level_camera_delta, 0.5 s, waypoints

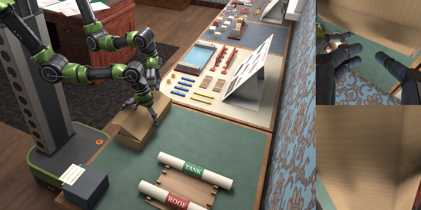R -71 773 886, -19 98 10, -88 -22 42, 126, tips 0 -89 137, 12 89 138, -12 89 137. L 2 682 996, 12 80 -59, 42 50 76, 20, tips 0 20 146, 12 -18 147, -12 -18 146. Base. Camera 843, 1 62 78, 100 -2 0

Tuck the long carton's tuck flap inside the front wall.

R508498496500500501492t500529511i500477509m500478509 L497493496482476510519t500509500i500490500m500490500 B500500500
